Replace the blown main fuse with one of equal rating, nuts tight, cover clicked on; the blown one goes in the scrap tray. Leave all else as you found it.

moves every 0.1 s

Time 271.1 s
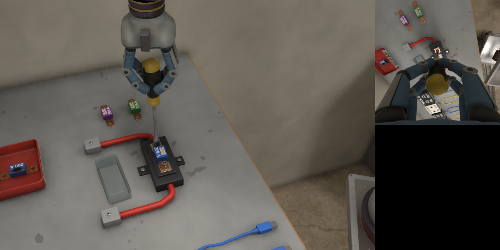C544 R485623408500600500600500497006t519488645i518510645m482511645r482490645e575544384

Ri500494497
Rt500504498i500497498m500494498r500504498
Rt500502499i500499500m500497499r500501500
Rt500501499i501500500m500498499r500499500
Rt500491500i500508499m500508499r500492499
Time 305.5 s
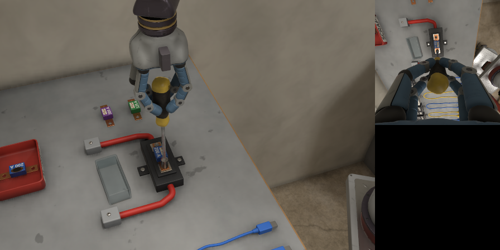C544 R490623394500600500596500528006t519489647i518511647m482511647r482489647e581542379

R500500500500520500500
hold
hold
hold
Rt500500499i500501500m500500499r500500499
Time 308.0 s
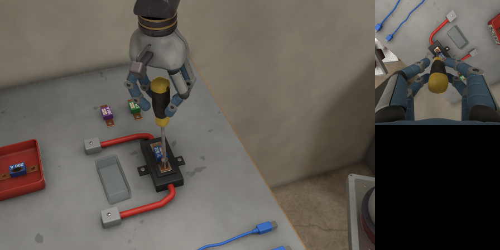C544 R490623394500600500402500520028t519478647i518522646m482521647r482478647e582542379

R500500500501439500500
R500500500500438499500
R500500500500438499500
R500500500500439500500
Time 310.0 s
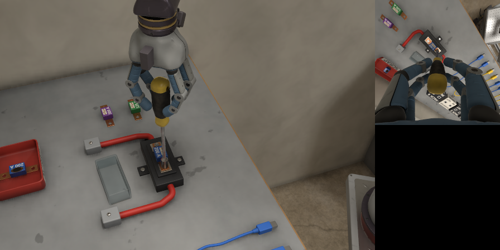C544 R490623394500600500593500463019t519483647i518519646m482518647r482482647e582542379

R500500500500508500500i500495500m500495499r500505499
R500500500500519500500t500504499i500497499m500495499r500504499
R500500500500531500500t500511495i500486494m500484493r500515494
R500500500500545500500t500517492i500479490m500477489r500522490
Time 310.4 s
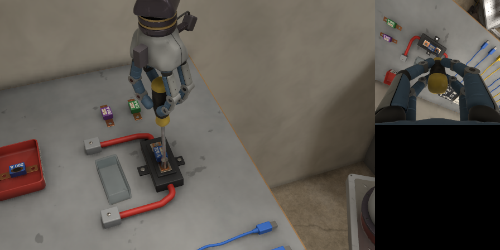C544 R490623394500600500575500434009t519488646i518513645m482513646r482487645e582542379

R500500500500555500500t500513494i500483493m500482492r500517493
R500499500500560500500i500485494
R500499500500562500500t499509496i500488495m500486494r500513494
R500499500500562500500t499508497i500489496m500488495r500511495
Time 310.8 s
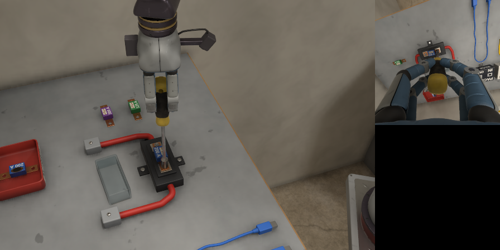C544 R490623394500600501499501400008t519489646i518513645m482512645r482488645e582542379

R500499500500562500500t499507497i500491497m500489496r500510496
R500499500500562500500i500492497m500490496r500509496
R500499500500562500500t500506498i500493498m500491497r500508497
R500499500500561501500t500505498i500494498m500492497r500506498
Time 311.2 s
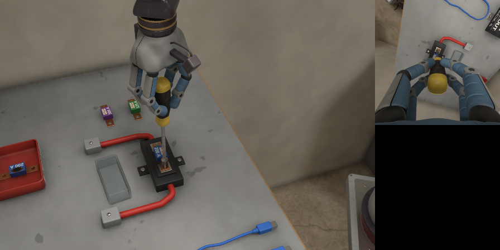C544 R490623394500600501421501438009t519488646i518513645m482512646r482488645e581542379

R500499500500561501500t500504498i500495498m500493497
R500499500499562500500t499503499i500497499m500495498r500504499
R500500500499562500500t499502499i500498499m500497499r500503499
R500500500500562500500
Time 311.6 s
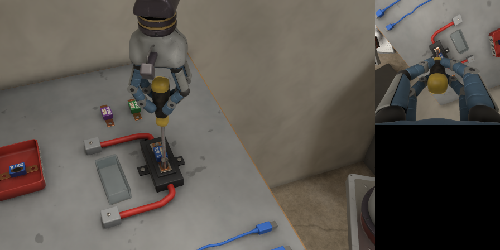C544 R490623394500600500403500523010t519487646i518514645m482513646r482487646e582542379

R500500500500561500500i500498500r500503499
R500500500500561500500t500503499i500497499m500495498
R500499500500562500500t500504499i500496499m500494498r500505498
R500500500500562500500
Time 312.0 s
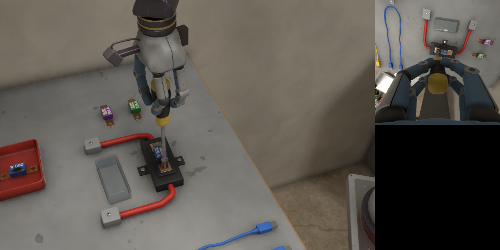C544 R490623394501600500456500590010t519488646i518514646m482513646r482487646e581542379

R500500500500562501500
R500500500500562501500t499502499i500498499m500496498r500503499
R500499500500562500500t499501499i500499500m500497499r500501499
R500499500500561500500i500501500m500498500
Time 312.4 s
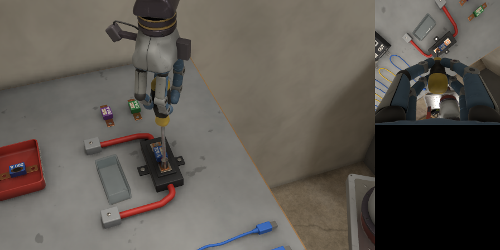C544 R490623394500600501543499590011t518487646i518514646m482513646r482487646e582542379

R500500500500561500500i501500500r500501500
R500500500500562500500t500504498i500495498m500493497r500505498
R500500500500560500500t500507497i500491496m500489495r500509496
R500499500500549501500
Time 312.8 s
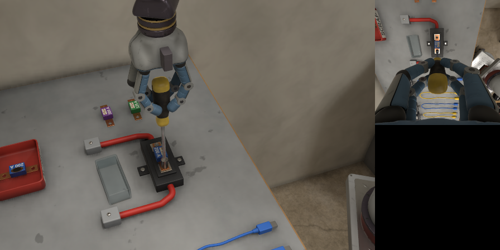C544 R490623394501600501594499535010t519488646i518513645m482513646r482487645e581542379

R500499500500534501500t500508497i500490496m500488495r500511496
R500499500500518500500t500510496i500487495m500485494r500514494
R500499500500507500500
Rt499509496m500486494
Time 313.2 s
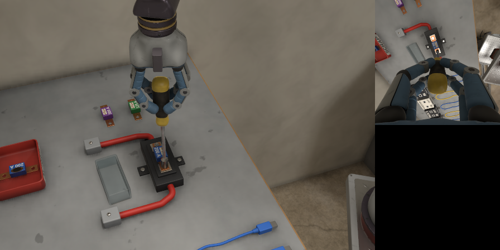C544 R490623394500600501600500503008t519489646i518513645m482511645r482488645e582542379

Rt499507497i500490496m500488495r500511495
Rt499506498i500491497m500490496r500510496
Ri500492498m500491497r500509497
Rt499504498i500495498m500494497r500506497
R500500500500499500500t500502499i500498499m500498499r500502499
Rt500500499i500500499m500500499r500500499
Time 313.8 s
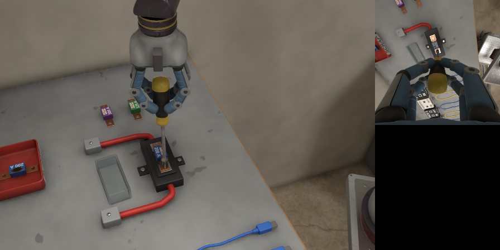C544 R490623394500600501600500504010t519488646i518513645m482513646r482487645e582542379

R500500500500496500500r500499500
R500500500500492500500t500499500i500501500m500501500
R500500500500481500500t500499500r500499500
R500500500500469500500t500497500i500503500m500503500r500497500
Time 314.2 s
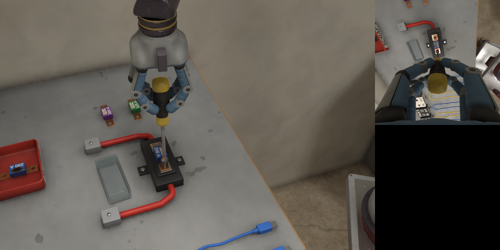C544 R490623394500600501597500524012t519486646i518514645m482514646r482486645e582542379

R500499500500455500500t500492500i500508500m500507500r500493500
R500499500500445500500t499491501i500510501m500509501r500492501
R500500500500440500500t499495501m500508501r500495501
R500500500500438500500i500502501m500503501
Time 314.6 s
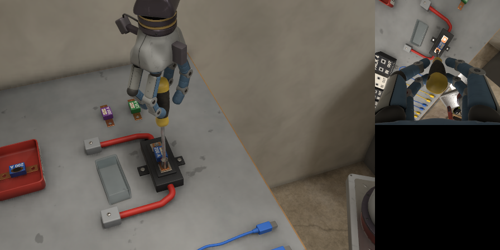C544 R490623394500600500552500586030t518478647i518524646m482522646r482479646e582542379

R500500500501438500500i500498501
R500500500501438500500m500499500
R500500499500438500500
R500500500500438499500
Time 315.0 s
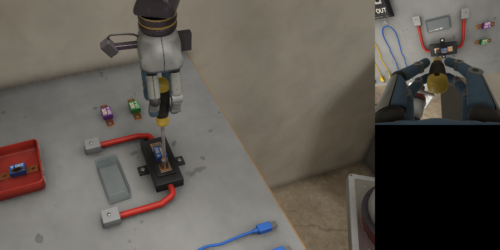C544 R490622394500600500476500597028t518478647i518522647m482522647r482478646e582542379

R500500500500439500500
R500501500500439500500
R501500500500438500500
R500500500501438500500
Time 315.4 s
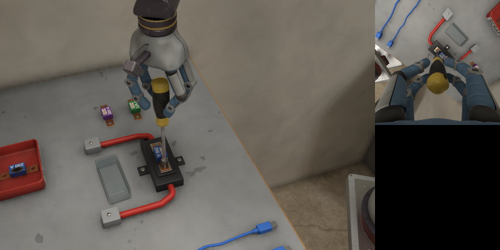C544 R490623394500600500405500532027t518478647i518521647m482522647r482478646e582542379

R500500500501438500500
R500500500500438500500
R500500500500438499500
R500500500500439500500
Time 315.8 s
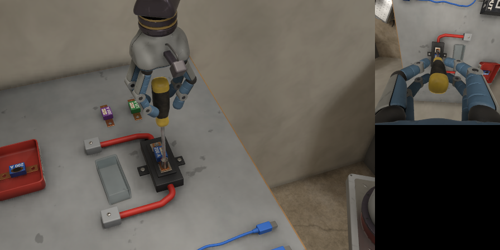C544 R490623394500600500416500446027t518478647i518521647m482522647r482478646e582542379

R499500500500439500500
R500499500500438500500
R500500500501438500500
R500500500501438500500
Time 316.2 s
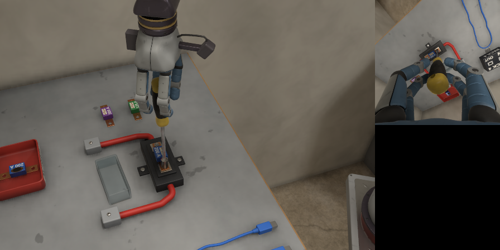C544 R490622394500600500489500401027t518478647i518521647m482522647r482478646e582542379

R500500500500438500500
R500500500500438500500
R500500500501439500500
R500500500501441500500
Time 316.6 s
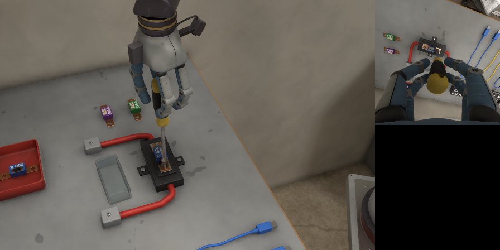C544 R490623394500600501570500429027t518478647i518521647m482522647r482478646e582542379

R500500500500451500500
R500500500500465500500
R500500500500482500500
R500500500500494500500
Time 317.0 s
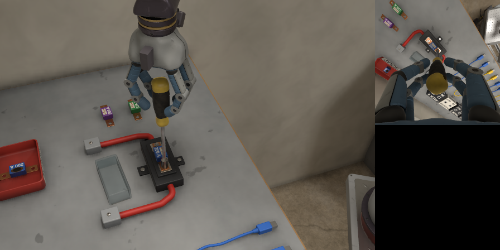C544 R490622394500600500594500465027t518478647i518521647m482522647r482478646e582542379

R500500500500499500500
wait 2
R500500500500501500500t500504500i500496500m500497500r500502501
Rt500505500i500495500m500495500r500504501
R500500500500504500500t500505500i500495500r500504500
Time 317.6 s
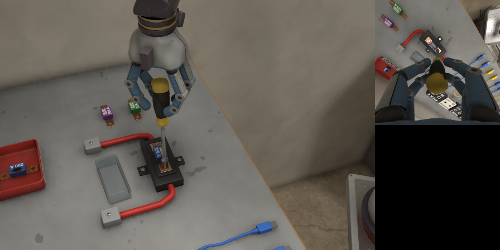C544 R490623394500600500593500465021t518481647i518519647m482520647r482480647e582542379

R500500500500508500500t500505500i500495500m500495500r500506500
R500500500500519500500t500503499i500495499m500496499r500505499
R500500500500531500500t500512495i500483493m500483493r500517493
R500500500500545500500t500501500i500499500m500498500r500501500
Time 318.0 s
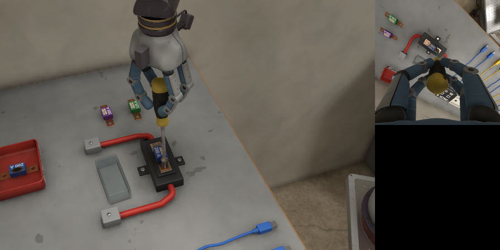C544 R490623394500600500585500447011t518486646i518513646m482515646r482486646e582542379

R500500500500555500500t500504499i500495499m500495499r500505499
R500500500500560500500t500509496i500488495m500487495r500512495
R500500500499562500500t500511495i500485493m500484493r500515493
R500500500499562500500t500507497i500492496m500490496r500509496
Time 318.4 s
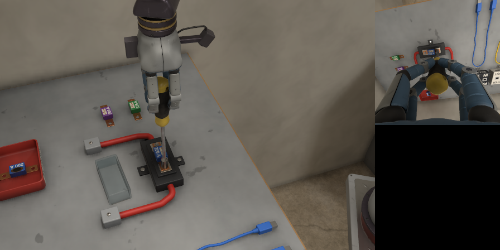C544 R490623394500600500511500401004t519489645i518509645m482512645r482490645e582542379

R500499500500562500500t500504498i500496498m500494497r500505498
R500499500500562500500t500502499i500498499m500497498r500502499
R500500500500562500500t500501500i500499500m500498499r500501500
R500500500500562500500t500502499i500498499m500496499
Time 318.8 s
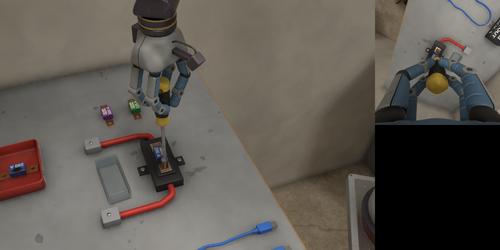C544 R490623394500600500437500422006t519488645i518510645m482513645r482489645e582542379

R500500500500561500500t499505499i500494498m500493498r500506498
R500500500500561500500i500495498r500506498
R500500500500562501500t500504499i500496498m500494498r500504498
R500500500500562501500t500502499i500498499m500497499r500502499
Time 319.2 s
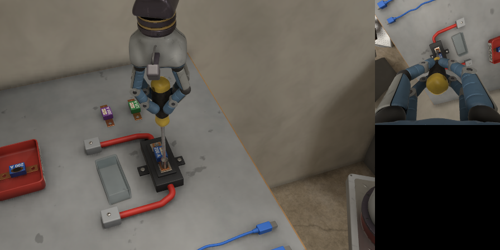C544 R490623394500600501401500511005t518488646i518510645m482513646r482489645e581542379

R500500500499562500500t500501499i500499500m500498499r501500500
R500500500499562500500t500500499i500501500m500499499r500499500
R500500500500562500500m501500500
R501500500500562500500t499501500m500499500
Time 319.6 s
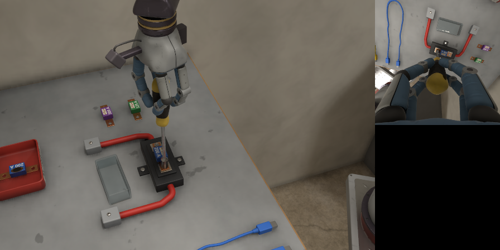C544 R490623394500600500446500584007t519487645i518511645m482513646r482488645e581542379

R500500500500562500500t499504499i500496499m500495498r500504499
R500500500500561500500t500508497i500490496m500488495r500510496
R500500500500561500500t500510496i500487495m500485494r500513495
R500499500500562500500t500507497i500492496m500490496r500508496
